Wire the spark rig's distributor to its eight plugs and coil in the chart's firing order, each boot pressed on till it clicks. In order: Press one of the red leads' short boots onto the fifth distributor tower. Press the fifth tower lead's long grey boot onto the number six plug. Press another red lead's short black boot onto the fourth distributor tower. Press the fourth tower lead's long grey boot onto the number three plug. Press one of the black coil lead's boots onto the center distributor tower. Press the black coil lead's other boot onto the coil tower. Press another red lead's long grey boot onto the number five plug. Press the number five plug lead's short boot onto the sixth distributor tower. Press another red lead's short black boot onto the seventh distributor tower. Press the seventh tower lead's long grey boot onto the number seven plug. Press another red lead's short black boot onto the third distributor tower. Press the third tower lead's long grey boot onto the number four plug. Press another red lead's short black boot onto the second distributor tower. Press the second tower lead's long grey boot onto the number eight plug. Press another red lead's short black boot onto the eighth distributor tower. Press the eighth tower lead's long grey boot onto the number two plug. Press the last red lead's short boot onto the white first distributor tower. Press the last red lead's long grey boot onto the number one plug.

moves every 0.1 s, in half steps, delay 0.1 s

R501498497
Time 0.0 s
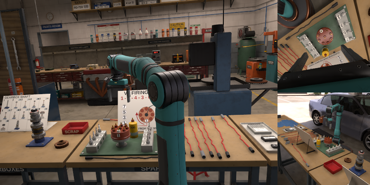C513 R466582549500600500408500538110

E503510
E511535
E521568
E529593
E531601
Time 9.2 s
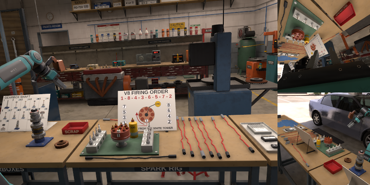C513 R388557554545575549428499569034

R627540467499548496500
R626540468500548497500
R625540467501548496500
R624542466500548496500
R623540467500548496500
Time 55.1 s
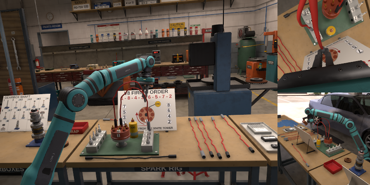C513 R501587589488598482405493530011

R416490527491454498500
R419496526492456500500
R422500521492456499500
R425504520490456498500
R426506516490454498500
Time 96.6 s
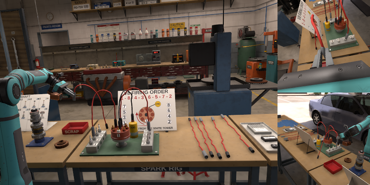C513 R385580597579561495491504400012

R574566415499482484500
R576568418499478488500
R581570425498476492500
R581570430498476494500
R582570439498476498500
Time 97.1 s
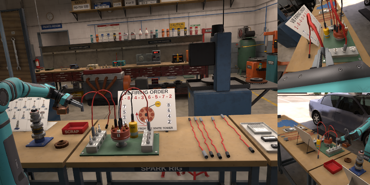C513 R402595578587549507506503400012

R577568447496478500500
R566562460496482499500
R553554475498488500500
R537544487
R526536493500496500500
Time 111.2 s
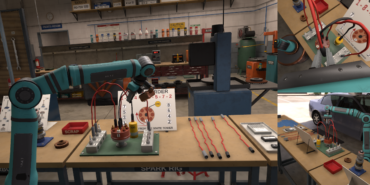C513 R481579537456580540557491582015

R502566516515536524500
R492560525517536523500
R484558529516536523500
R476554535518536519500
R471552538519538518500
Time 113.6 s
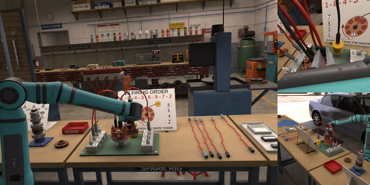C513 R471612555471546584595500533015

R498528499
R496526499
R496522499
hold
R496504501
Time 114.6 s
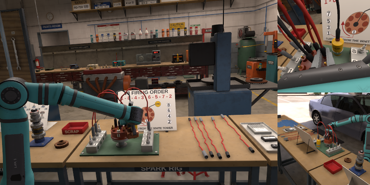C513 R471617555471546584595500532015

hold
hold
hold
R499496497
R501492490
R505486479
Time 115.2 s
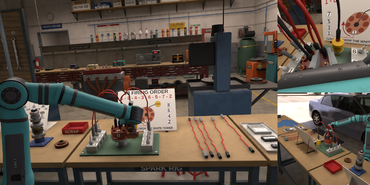C513 R471616555470546584594500533025

R511478463
R515472452
R526472445496502499500
R539478444489504496503
R556490447477504492500
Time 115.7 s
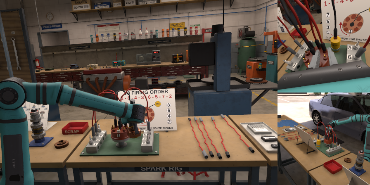C513 R475612546471547583595500532025

R570504456468506489500
R578516467460506487500
R583520472458508487500
R587522475458508487500
R590522472458508487500
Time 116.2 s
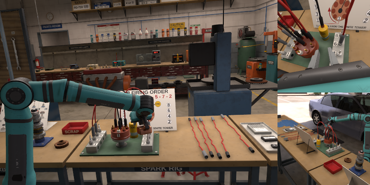C513 R492614537480570569596501528028

R594524470456508487500
R596522466456508488500
R600520466455508489500
R600520463457508490500
R596518465458508488500
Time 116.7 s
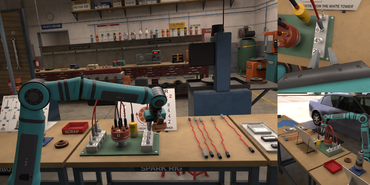C513 R514620530490590543598501522028

R594518465455508488500
R588516469455508491500
R585516472455508491500
R582516472457508492500
R582514473457506491500
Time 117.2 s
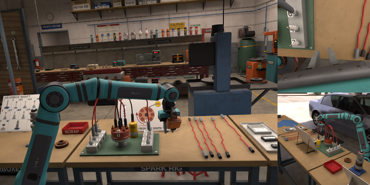C513 R535624522498599510599501516028

R581514472455506493500
R581516473454508493500
R580516472454508494500
R580514471454508494500
R582512470454506495500
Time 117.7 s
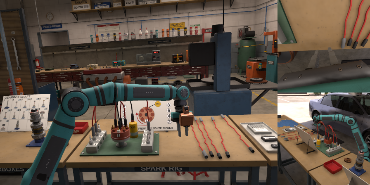C513 R554628516502597476600501510028

R581510471454506496500
R581508473456506496500
R580504474456508497500
R578506475456508497500
R575510476456506496500
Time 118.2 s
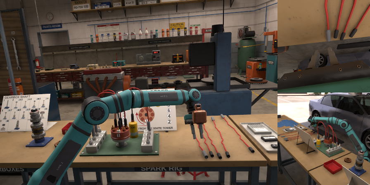C513 R573630509502584445600501504028

R567518478460506497500
R554526481466504499500
R536534487476504500500
R520536492486502500500
R508524496
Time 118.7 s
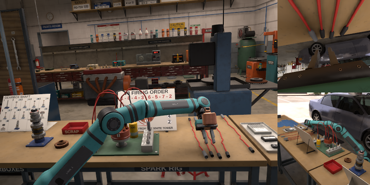C513 R586636505500567426600500500028

hold
hold
hold
R498516502500506500500
R498536502502514500500
R500550502502516500500
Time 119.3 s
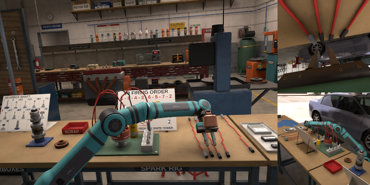C513 R587639505499566425600500499028

R498550500502512500500
R496540500
R496532500
R498520500500502500500
hold
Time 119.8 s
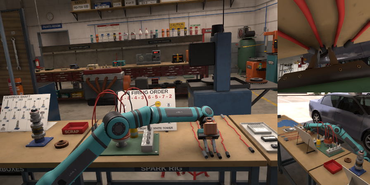C513 R587650505493567426600500491028

hold
R498496498500500500472
hold
hold
hold
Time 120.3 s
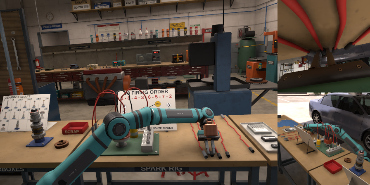C513 R587652505492566426600500490016

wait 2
R494476499502500500500
R490456497504500500500
R473436491510500497500
R456430484516500496500
R429432477526500497500
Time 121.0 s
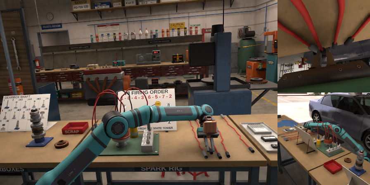C513 R585646505493568427600500490016

R409438471534500497500
R397442470538500496500
R391442470540502496500
R393442474540502496500
R393440478540500496500
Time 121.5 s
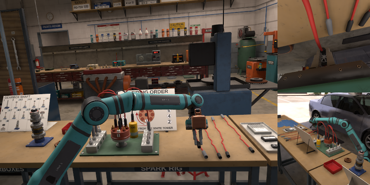C513 R566633499495584446600500490016

R394436483540500496500
R392436485540500496500
R390438487540500496500
R389438491540498496500
R387438495540498496500
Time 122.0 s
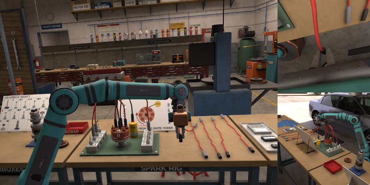C513 R542620495498596474600500490016

R386440501540498496500
R386442507538498496500
R386440510538498497500
R385440518538498497500
R386440524538496495500
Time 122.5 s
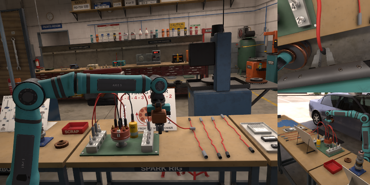C513 R517607496501600503600499491016

R386444532538496495500
R387448539536496495500
R392458554536496495500
R399470569538496497500
R416494588536498498500
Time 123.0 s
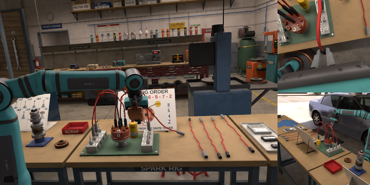C513 R491595504505595531600497493016

R436516602534500500500
R455536613532500500500
R468544616530500502500
R473544610528502502500
R477542602524502502500
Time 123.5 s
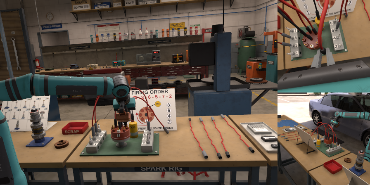C513 R477599527506584555600498493016

R482538584518502501500
R487536565514500499500
R492534545510500499500
R494530531
R497520516
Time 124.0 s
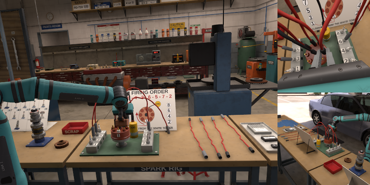C513 R474608545505575566600500492016

hold
hold
hold
hold
R498502498502500500500
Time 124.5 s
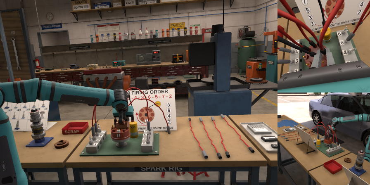C513 R474611547505575566600500492016

R498510498
R498520498
R498526498
R498528498
R498526500
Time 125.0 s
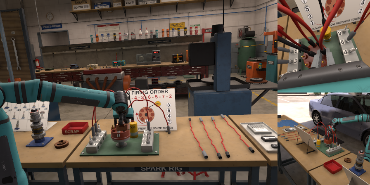C513 R474615547505574567600500492016

R496522500500500500500
R496516500
R496502500
R496496500
R496494500
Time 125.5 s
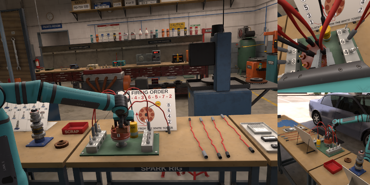C513 R474617547506573568600499492016

hold
hold
R496494498500500500510
R496494498500500500509
hold
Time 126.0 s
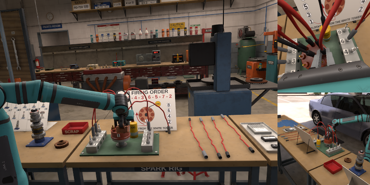C513 R474617547506574567600500492024

hold
R498492496
R497482486
R496470476
R495460464
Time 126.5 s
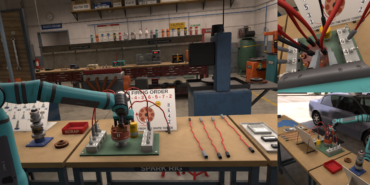C513 R474615546506574567600500492025

R498454458500496500500
R504454451496490500500
R516462453492480501500
R528474458488470499500
R539488467486464496513
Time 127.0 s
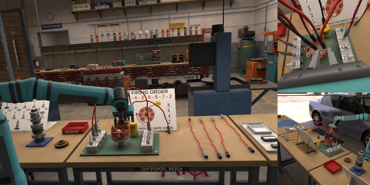C513 R474606537502575566600500497025

R545496475484460496500
R550498478482458497500
R556498478482458495500
R562494479485458495500
R566492480485458494500
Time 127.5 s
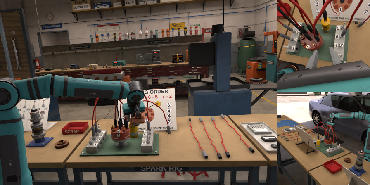C513 R485605530486583554596498528038

R570488483486458493500
R574486487486458492500
R573484493485458490500
R573486500486458489500
R571488511486458488500
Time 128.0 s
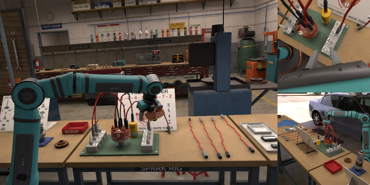C513 R502603527476590537581498558038

R569490517489458486500
R566492526488460483500
R564494531489460483500
R563496539490460482500
R562500542493460480500
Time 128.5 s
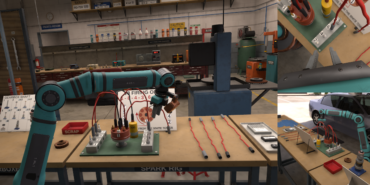C513 R518601531477595520558497581038

R562500547496460479500
R560500550498460479500
R559502553499460478500
R557504556499460479500
R552504556500460479500
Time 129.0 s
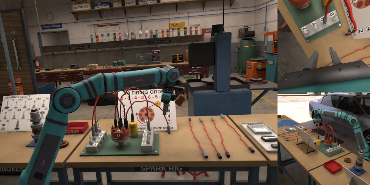C513 R533602542487599510528494596038

R547506555504460481500
R541506554505460481500
R537508551506460479500
R529510549508460480500
R524514547509460480500
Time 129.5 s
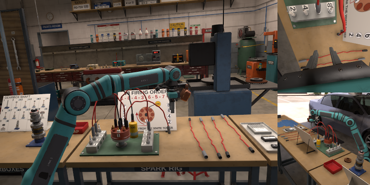C513 R544604555500600510495490599038

R519522544508464483500
R515530537506468487500
R510536527507476489500
R505542516504484493500
R502534507
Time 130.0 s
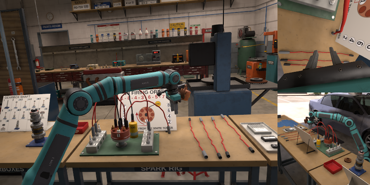C513 R549610565508598516467487594038

R499518504
hold
hold
hold
hold
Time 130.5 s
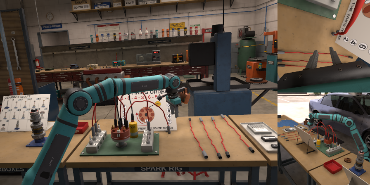C513 R549615566509598517464487592038

R500500500500504506500
R502502501499508514500
R505506504498514523500
R506510508496516528500
R505514510497520535500
R502518513497522539500
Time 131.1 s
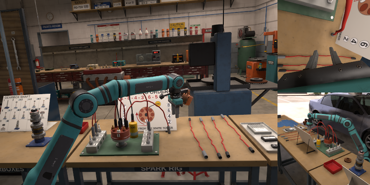C513 R550616567498599516473484595038

R501522515500522541500
R497524518502522541500
R493530521504522541500
R489536527506522541500
R484544531508522540500
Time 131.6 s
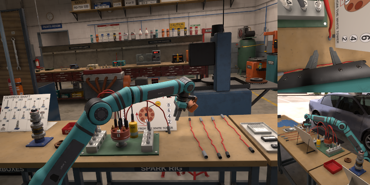C513 R551622571471594519495479598038

R478554534508520540500
R470560536510518536500
R464566538509514529500
R464558533507510519500
R468548526504506511500
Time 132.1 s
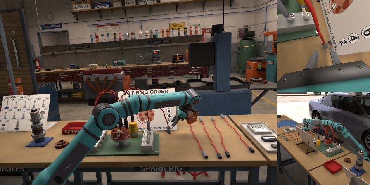C513 R546635579449581530517475595038

R473536518503504505500
R478526513
R485514507
hold
hold
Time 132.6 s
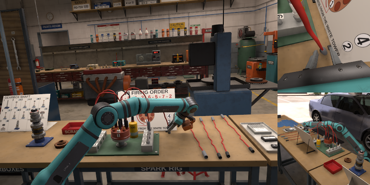C513 R540644583446577534521474594038

R498496498500500500462
hold
hold
hold
hold
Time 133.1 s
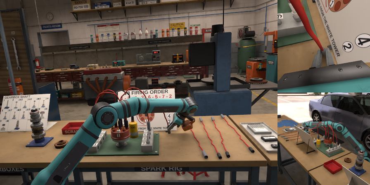C513 R540645583446577534521474594012

hold
R496474499500498498500
R491452498499498496500
R485426495499494494500
R474412493496488491500
R463398491495482487500
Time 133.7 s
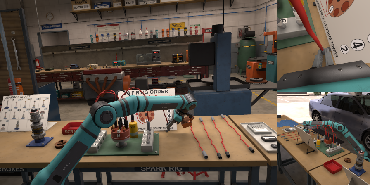C513 R539638583447578532519474595011

R452388490495476483500
R442384490493472479500
R439386492494470476500
R436388496495470476500
R434388497497470476500
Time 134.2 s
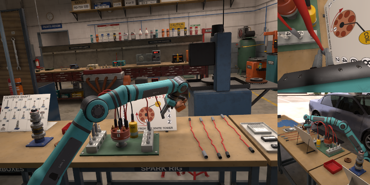C513 R529614581454586519498477597011

R432390503498470476500
R433390505499470476500
R431392509501468476500
R429394511502468476500
R424396516503468476500
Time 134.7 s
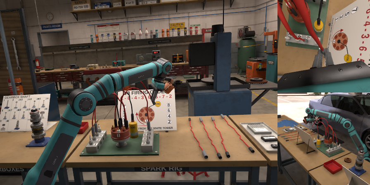C513 R514590582468594509471481594011

R421398517504466478500
R419406521504464480500
R416416524505462482500
R413430524505460484500
R411446523504456488500
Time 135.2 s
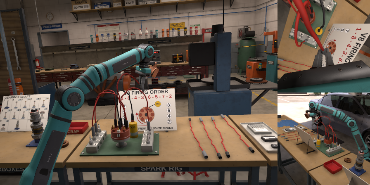C513 R497568587483598504443486581011

R414464521502456491500
R417480519500456494500
R420494514497456497500
R420502513493456498500
R424508509492456498500
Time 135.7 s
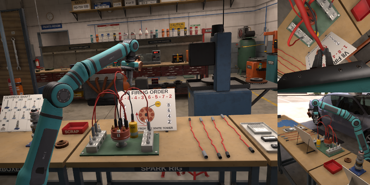C513 R478561592489599500418491557011

R424512506491456496500
R425514502490456498500
R423514498488456498500
R422516495487458498500
R419516492485458498500
